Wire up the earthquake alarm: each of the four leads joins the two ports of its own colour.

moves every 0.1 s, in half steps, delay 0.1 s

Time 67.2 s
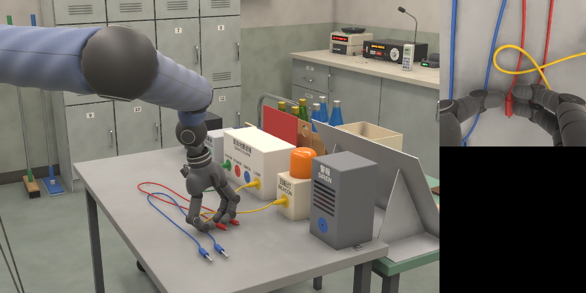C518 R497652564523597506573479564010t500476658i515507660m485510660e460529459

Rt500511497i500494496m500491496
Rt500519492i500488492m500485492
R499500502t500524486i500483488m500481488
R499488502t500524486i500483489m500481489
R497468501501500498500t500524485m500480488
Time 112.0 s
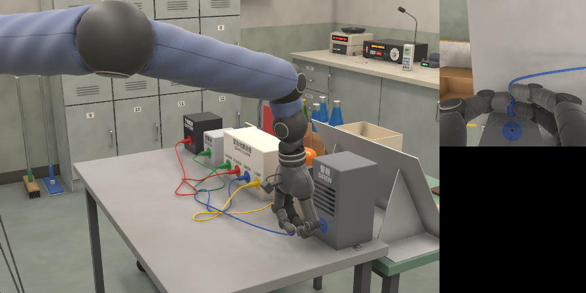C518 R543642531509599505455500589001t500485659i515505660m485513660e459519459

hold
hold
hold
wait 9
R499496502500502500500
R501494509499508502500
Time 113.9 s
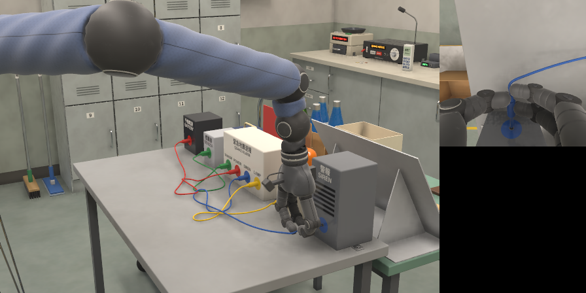C518 R545643534509600504462500592001t500485659i515504660m485512661e461520462

R505496504500502500500
hold
hold
hold
hold
R510496506
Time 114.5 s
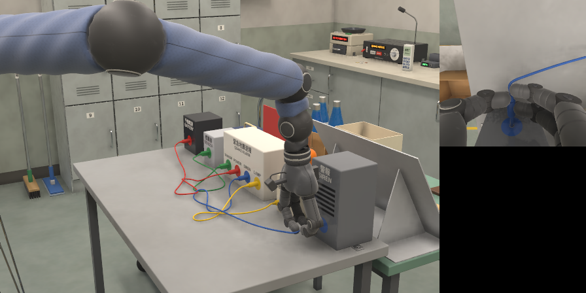C518 R547643534509600504463500593001t500485659i515504660m485512661e462520463

R523496513
R524496516t500514492i500490494m500488494
R520496514
R519494512t500516490i500488492m500486492
R521494513t500518488i500486491m500484491
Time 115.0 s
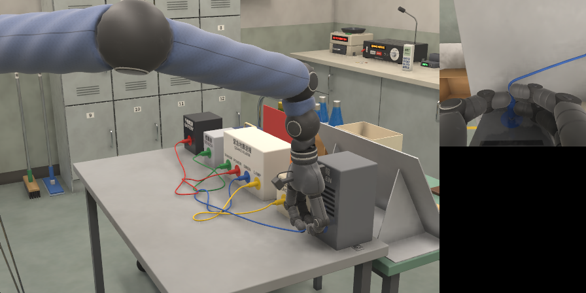C518 R551643537508600504463500593000t500486659i515504660m485513661e465520467

Rt500520487i500484490m500482490
Rt500522484i500483488m500481488
R499494502t500524482i500481486m500479487
R494494498i500481487e500498500
R493494497
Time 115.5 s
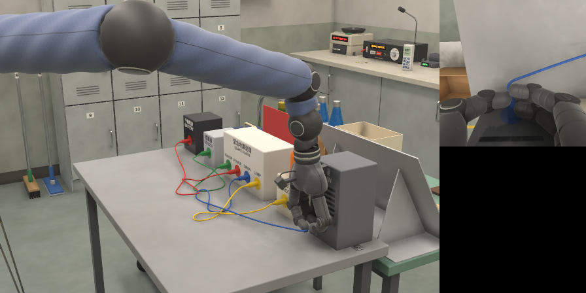C518 R552643537509600504463500593000t500486659i515503660m485513661e466520469

R492494499m500478487
R494494500
R497494501
hold
R497494501
R497494501
hold
Rt500524482i500482487
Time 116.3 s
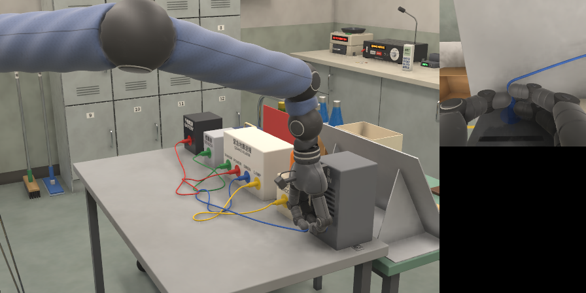C518 R552643537508600504463500593000t500486659i515503660m485512661e465519469

Rt500517487i500490491m500485490
Rt500503496i500505497m500498496
Rt500493500i500516500m500507499
Rt500491501i500517500m500508500
Rt500491501i500514501m500509501
Rt500496499i500506500m500504500
Rt500499499i500501500m500501500
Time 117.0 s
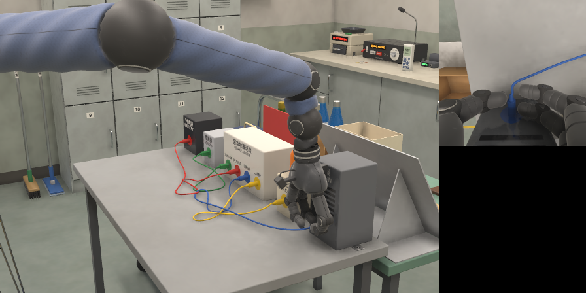C518 R552643537509600504463500593019t500478660i515520660m485520660e465519469

R496494500i500499500
R485476494t500501500
R471454491
R445444498
R423450515500498500500
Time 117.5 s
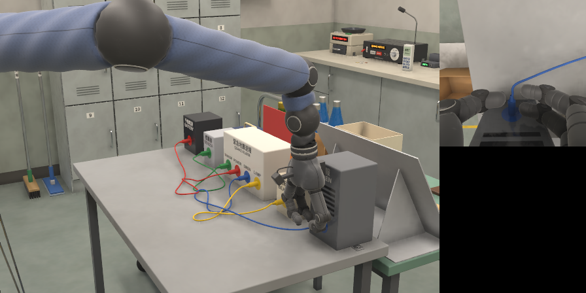C518 R550639536509600504463500593021t500478658i515521660m485521660e463518466

R421470557e495488496
R429486597497498501500e520486532
R437496619497498501500e534486555
R441498621e536492560
R438498617500496500500e537494564
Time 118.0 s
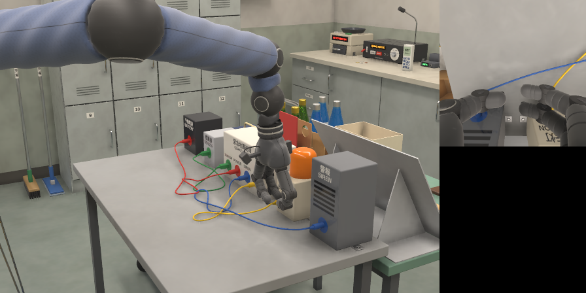C518 R532632553510599503461501592020t500478658i515521660m485521660e463514466

R436494617e537494569
R438496617500496500500e538494573
R440496618e537494579
R438498618500498500500e536492588
R438496618500498500500
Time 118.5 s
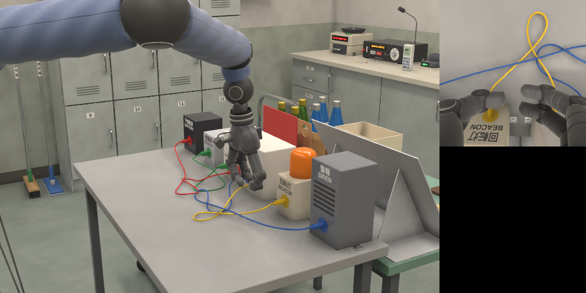C518 R517632583510599502459502591020t500478658i515521660m485521660e473511485

R437496619500496500500
R438496617e530500598
R439496616500496500500e526496603
R438496617e522496606
R438498617500498500500e519502609
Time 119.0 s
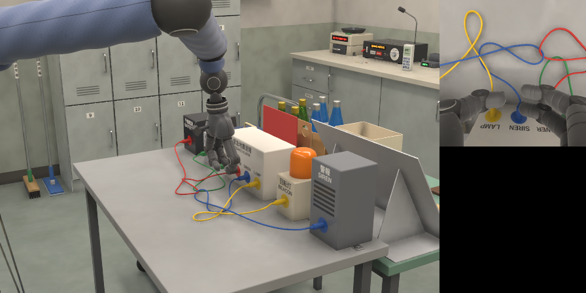C518 R501632614511599502457503590020t500478658i515521660m485521660e481509512

R443498615500498500500e515504609
R464504602e509510601
R488512584501498498500e506514582
R515520555e505520553
R529522531e503522529
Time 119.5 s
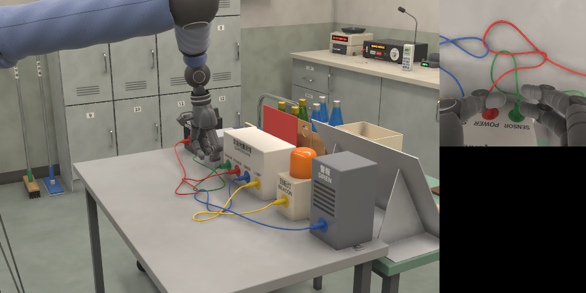C518 R491634641511599501455504589020t500478658i515521660m485521660e484509539

R523514513
hold
hold
hold
R506508502
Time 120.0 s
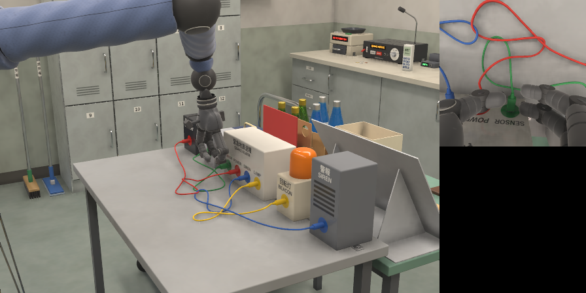C518 R495637645511599502455504589020t500478658i515521660m485521660e485512544

R516520504t500504499i500497499m500497499
R514528503t500502500i500498500m500498500
R507524503t500505497i500495498m500495498
R499512502t500499500i500500501m500500501
R497502501t500504499i500496499m500496499
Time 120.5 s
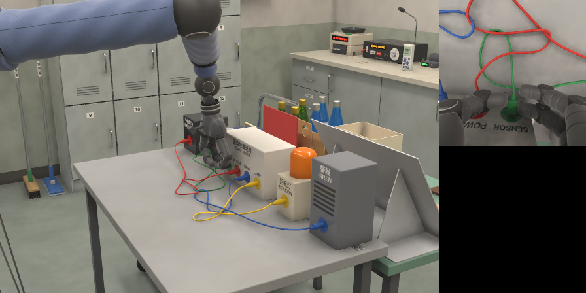C518 R498642646511599502455504589015t500481658i515518659m485518660e485515545

Rt500498502i500501501m500501501
hold
R497496501t500502501i500497501m500501501
Rt500505500
Rt500505500i500495500
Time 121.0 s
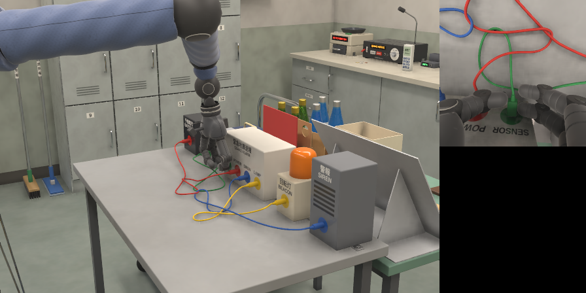C518 R498643646511599502455504589014t500481658i515517660m485518660e485516545

Rt500499500i500495500
Ri500495500
Ri500495500
Rt500503498i500497498m500496498
Rt500513493i500492494m500489494
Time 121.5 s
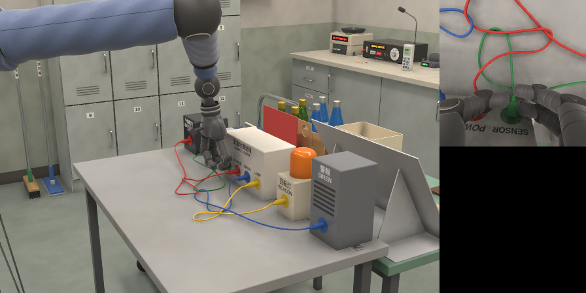C518 R498643646511599502455504589009t500483659i515510660m485519661e485516545

Rt500521487i500486490m500482490
Rt500521486i500485491m500481489
Rt500521486i500490495m500479489
Rt500521485i500492496
Rt500522485i500492495m500477488
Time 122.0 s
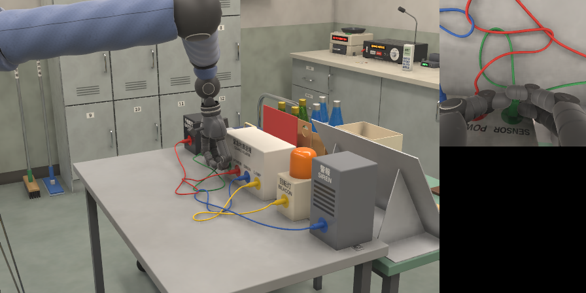C518 R498643646511599502455504589000t500487658i515499655m485518660e485516545

Ri500491495
Rt500522484m500476487
hold
R502498507
R508498507
R513498510
R517498511500500500500
hold
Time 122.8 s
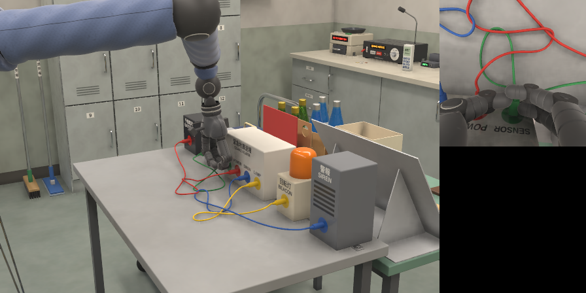C518 R499643646511599501455504589000t500488658i515498655m485519661e485516545

R511498511
R504498506502500501500
R497498503
R493498502
R493498501
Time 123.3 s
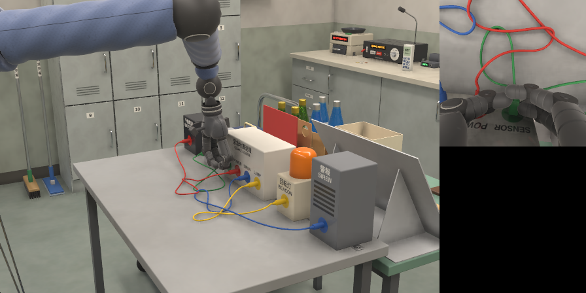C518 R499643646511599502454503589000t500488658i515498655m485519661e485516544

R495498502
R499498504
hold
hold
Rt500512493i500495497m500487495
Rt500499500i500499500m500499500
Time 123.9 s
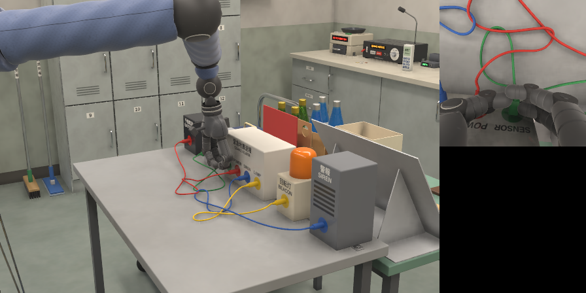C518 R499643646511599502454503589000t500488658i515498655m485519661e485516544

Rt500498500i500501500m500501500
Rt500497500i500503500m500503500
Rt500497500i500505500m500504500
Rt500494500i500513502m500507500
Rt500493500i500516503m500504499
